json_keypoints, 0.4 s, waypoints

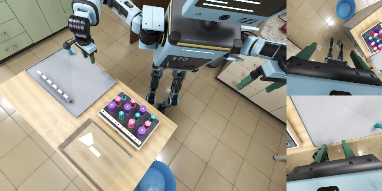R 142 -565 1037, 1 0 -100, -62 -79 0, 48. L 412 129 1285, 0 0 -100, 0 -100 0, 110. Base. Camera 695 -343 1692, -46 11 -88, -1 99 13
{"right": {"points": [141.5, -565.2, 1156.5, 163.1, -538.2, 1036.7, 121.2, -591.8, 1036.4]}, "left": {"points": [412.3, 128.7, 1404.6, 412.2, 63.7, 1284.6, 412.2, 193.7, 1284.7]}, "base": [0.0, 0.0, 0.000]}

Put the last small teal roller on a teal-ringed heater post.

{"right": {"points": [45.5, -680.1, 1154.0, 66.8, -653.8, 1034.0, 24.9, -707.4, 1034.0]}, "left": {"points": [412.2, 128.4, 1404.6, 412.1, 63.5, 1284.5, 412.1, 193.5, 1284.6]}}
